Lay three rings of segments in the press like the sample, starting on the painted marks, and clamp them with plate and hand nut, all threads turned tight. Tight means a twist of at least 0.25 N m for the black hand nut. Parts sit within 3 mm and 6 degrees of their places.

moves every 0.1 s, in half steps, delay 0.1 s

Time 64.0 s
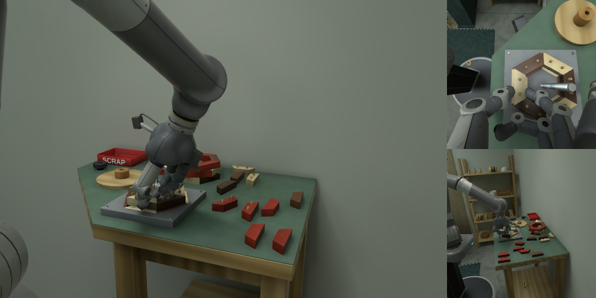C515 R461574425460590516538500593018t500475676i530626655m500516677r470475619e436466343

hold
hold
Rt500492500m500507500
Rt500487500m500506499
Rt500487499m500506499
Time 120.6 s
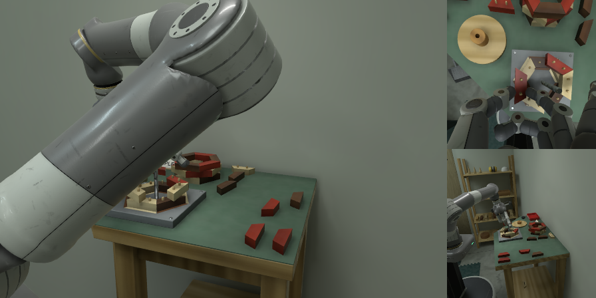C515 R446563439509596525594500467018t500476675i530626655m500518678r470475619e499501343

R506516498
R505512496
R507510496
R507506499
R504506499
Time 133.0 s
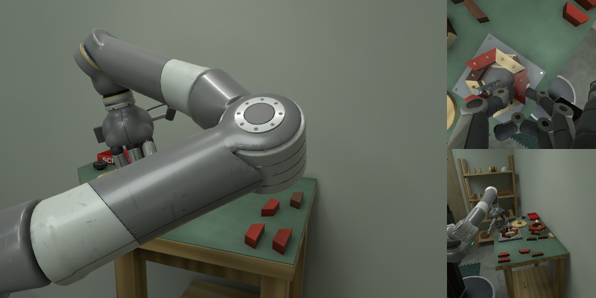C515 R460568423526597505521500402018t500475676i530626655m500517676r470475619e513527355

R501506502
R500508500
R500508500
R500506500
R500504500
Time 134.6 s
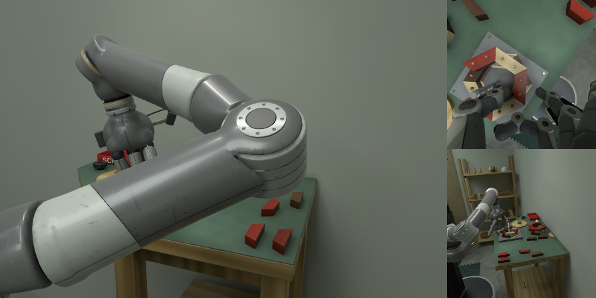C515 R460570423526597506521500402053t500465676i530626655m500541681r470475619e513528355

Rm500515500
Rm500515499
Rm500515499
R500498500m500515498
R500486500m500515497
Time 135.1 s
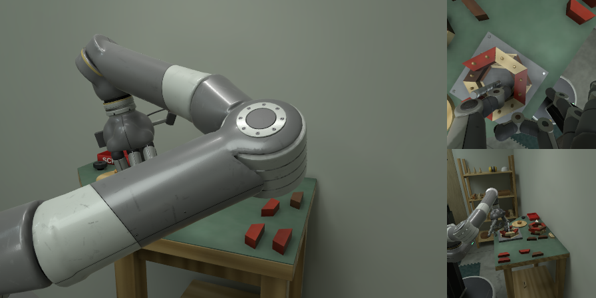C515 R460570423526597506521500402073t500467676i530626655m500563681r470475619e513528355

R500468500m500515497
R500438500m500512497
R504412502500494500500m500509498
R515406511500476500500m500507498
R527416524498454501500m500505499
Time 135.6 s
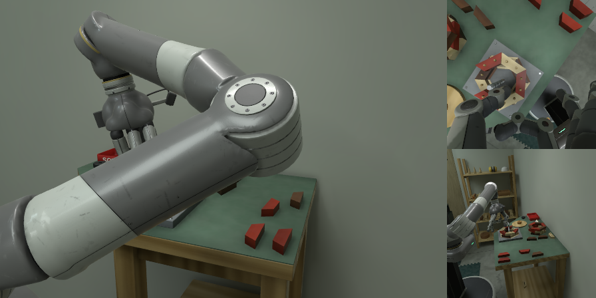C515 R460557424525597506522500403093t500467676i530626655m500583677r470475619e509519352

R540446539498432501500m500505499
R549476547501416502500m500504500
R555494550501410502500m500504499
R555500550500410500500m500504499e511516477
R552502550500412500500m500505499e498492473
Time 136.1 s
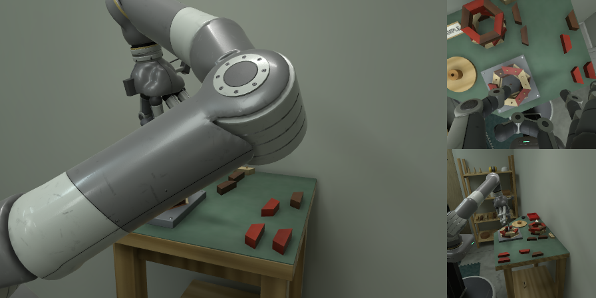C515 R471544434515597519578500437100t500467676i530626655m500590676r470475619e509515344

R549502547500416500500e486472472
R547502544500422500500m500504499e480464483
R544502544501426502500m500504499e488480505
R544502544501428502500m500505498e498500525
R543502542500430500500e500508540
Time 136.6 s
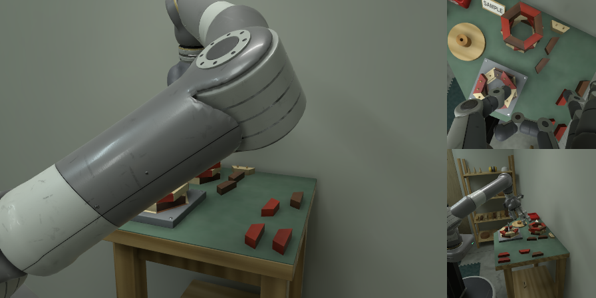C515 R484544448497597523599500511106t500467676i530626655m500597674r470475619e506509340

R540500539500432500500m500504498e496506546
R539502538502436499500m500504499e493502549
R537506536500438497500m500503499e489500555
R536510538500438497500m500503499e486500560
R536528541500436497500m500502499e487508564
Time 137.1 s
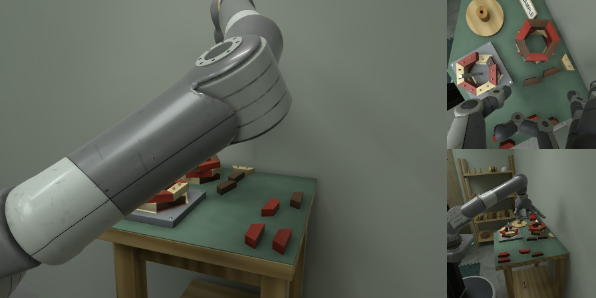C515 R495545458484597516573501568113t500467676i530626655m500604672r470475619e504510354

R538552541500432497500e490520567
R540570542502430499500e491528572
R540580542502430499500e490536573
R538584541500432497500e485540574
R529568533500446497500
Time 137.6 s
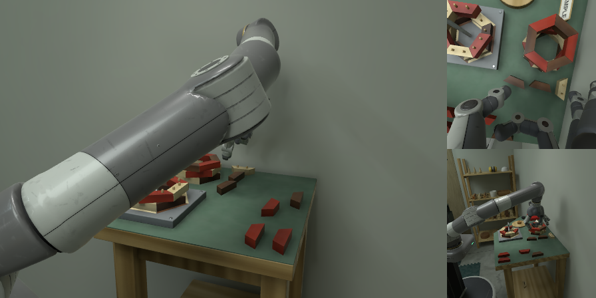C515 R505560470478597503517500599115t500467676i530626655m500605671r470475619e500516373

R517544520500466497500
R508520506503484497500
hold
hold
hold
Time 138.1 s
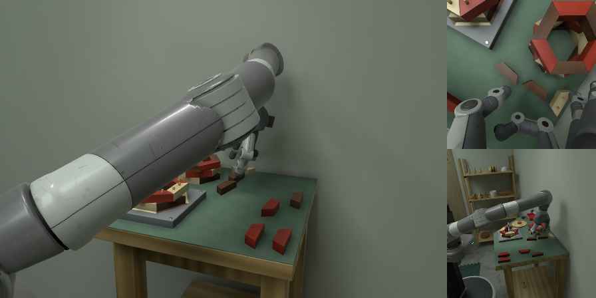C515 R510571474479598498488500599115t500467676i530626655m500605671r470475619e498521382

Rt500506500
R500500500t500516499
Rt500525490
Rt500525489
Rt500524487
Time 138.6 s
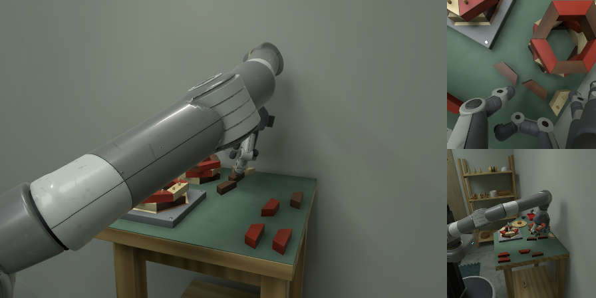C515 R510571474479598498488500599103t500479674i530626655m500605671r470475619e498521382

Rt500519490
Rt500516492
Rt500515493
Rt500514493
Rt500512494
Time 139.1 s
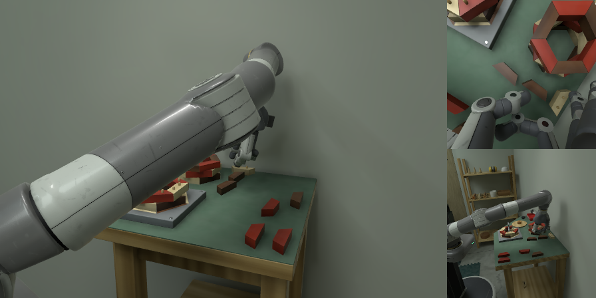C515 R510571474479598498488500599075t500507660i530626655m500605671r470475619e498521382

hold
hold
R500508503
R500518503499500498500
R498524501
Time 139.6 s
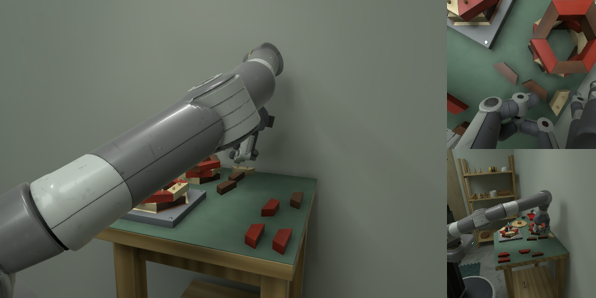C515 R510571475479598498488499599063t500519654i530626655m500605671r470475619e498521382

R499522498
R502518499
R500516500
R500514500
R500512500
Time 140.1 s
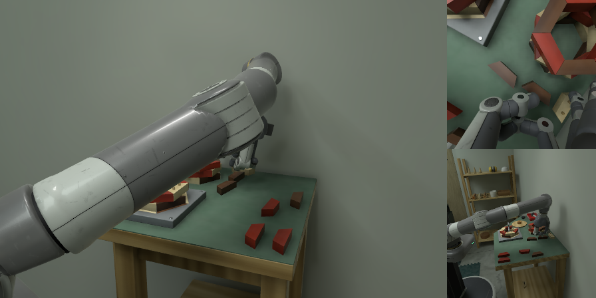C515 R510577475480598497488500599063t500519654i530626655m500605671r470475619e500524382

R502506499
R505504496498500501500
R512504492
R519504489e505506496
R528502483m500496503e506506492
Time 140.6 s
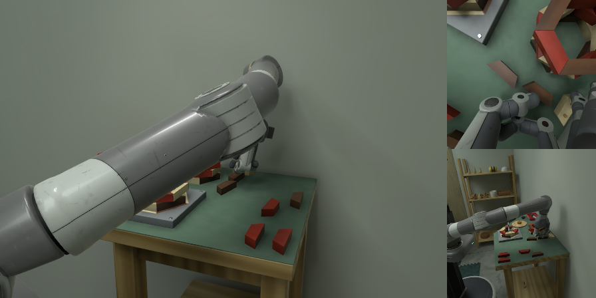C515 R510579474479598498487500599066t500519654i530626655m500608669r470475619e501524381

R531502481m500493504e506502492
R534500478m500491506e505500490
R534502478m500489506
R534502478
R531498478m500501499
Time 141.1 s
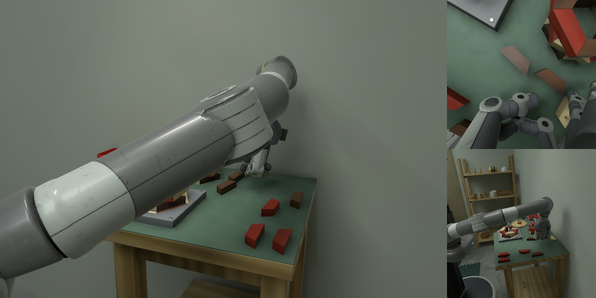C515 R519579469479598498488500599059t500519654i530626655m500601674r470475619e503525378

R533498477m500506497
R534500478m500507496
R533500479m500505497
R530500482
R527500485
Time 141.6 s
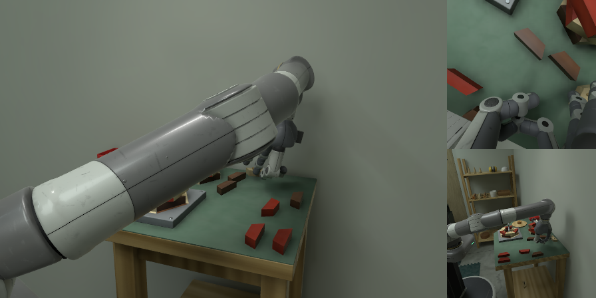C515 R528579463479598497488500599062t500519654i530626655m500604672r470475619e504524375

R521500487
R512500492
R506498495
hold
R500492500
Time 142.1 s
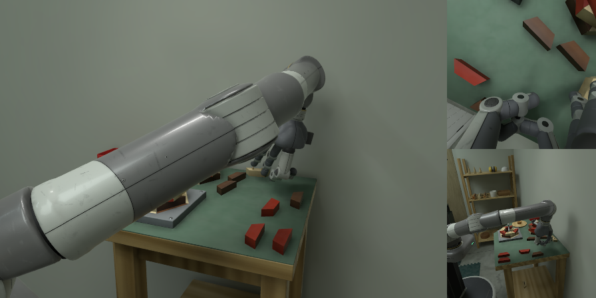C515 R533579460479598497488500599063t500519654i530626655m500606671r470475619e505524374

R500484500e497498503
R498476501e494496505
R500472500
R500470500
R500474500
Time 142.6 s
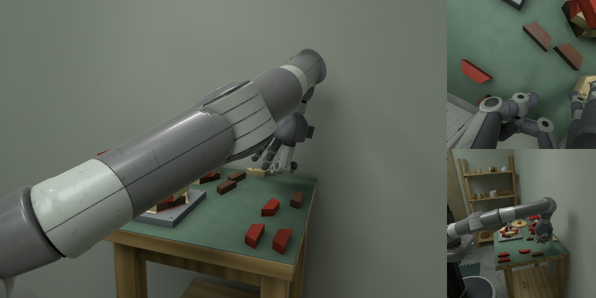C515 R533574460479598497488500599063t500519654i530626655m500606671r470475619e503523375

R500482500
hold
hold
hold
R501498510500494494500
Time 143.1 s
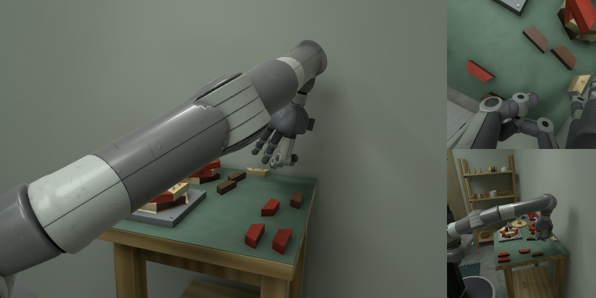C515 R533570460479598497488500599063t500519654i530626655m500606671r470475619e501521377

R504498526504486489500
R508500554506474479500
R514504570506466473500
R510504560506472476500
R508502536505482485500
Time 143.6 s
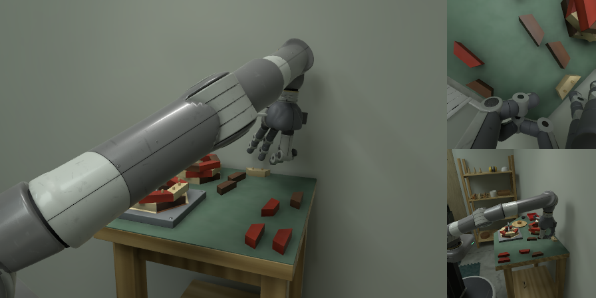C515 R535570471493600498470500595063t500519654i530626655m500606671r470475619e496521386

R506500513503492492500
hold
hold
hold
R501508502
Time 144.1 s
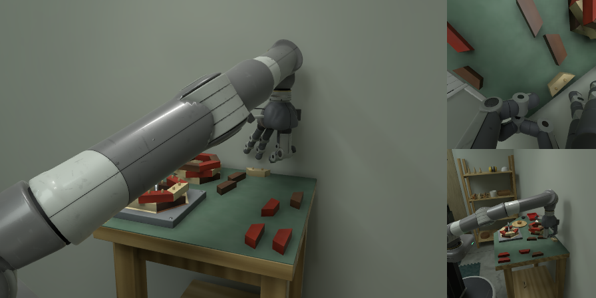C515 R536571475500600500462500593063t500519654i530626655m500606671r470475619e494521388

R503518500501500502500
R502524499e516514488
R502522499
R500522500
R500518500
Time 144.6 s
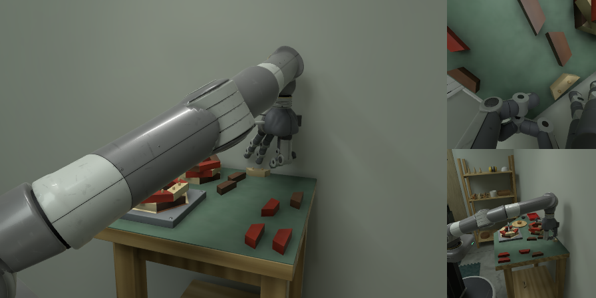C515 R537575475500600500463500593063t500519654i530626655m500606671r470475619e497524387

R500514500
R502510499
R500506497
R500504494
R499502487m500498502
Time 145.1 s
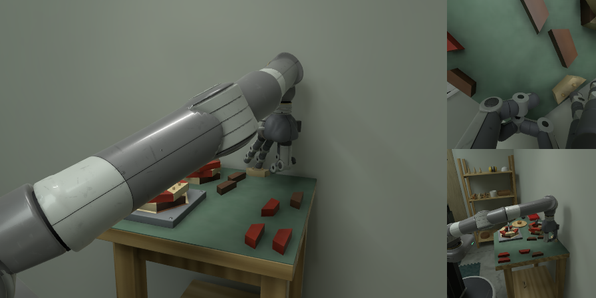C515 R537578475500600501463499593065t500519654i530626655m500607670r470475619e498525385

R501500477m500496503
R502500466m500493504
R503502460m500496502
R503502458m500499501
R501502456m500499500e520494453
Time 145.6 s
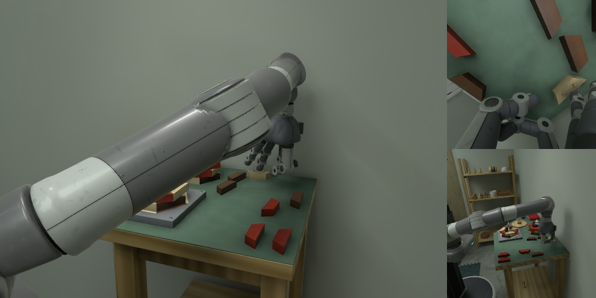C515 R537579468500600501463499593064t500519654i530626655m500607670r470475619e503522376

R499502456m500499500e519496452
R500502457m500502498
R500500457m500499500
R500500457m500496502
R500500457m500491505
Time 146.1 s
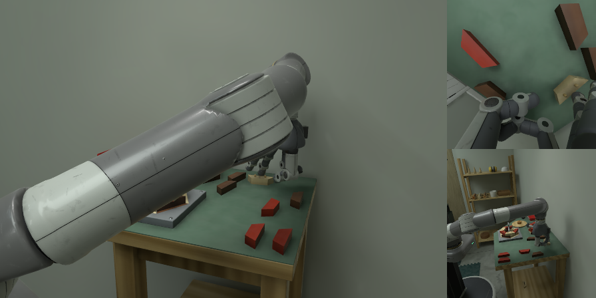C515 R537579457500600501463499593067t500519654i530626655m500610668r470475619e507520362

R500500460m500489507
R499500466m500492505
R499502472m500494504e506500473
R498502483
R501502492m500497502
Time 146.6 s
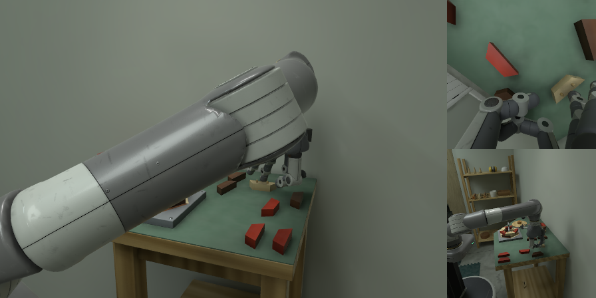C515 R537578447500600501463499593062t500519654i530626655m500604672r470475619e509518351

R500500497m500498502
R500496500m500499501
R501486502m500499500
R498476501m500504497
R500470500m500503498
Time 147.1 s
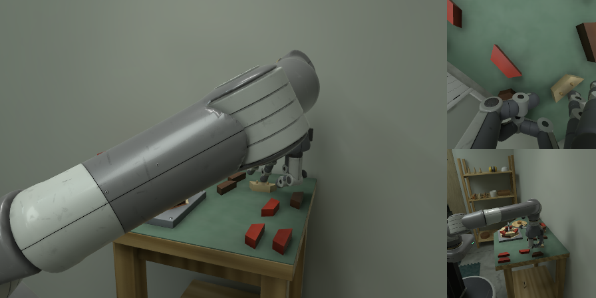C515 R537577446500600501463499593061t500519654i530626655m500604672r470475619e509517351

R500470500m500502499
R500476500
R500484500
R500490500
hold
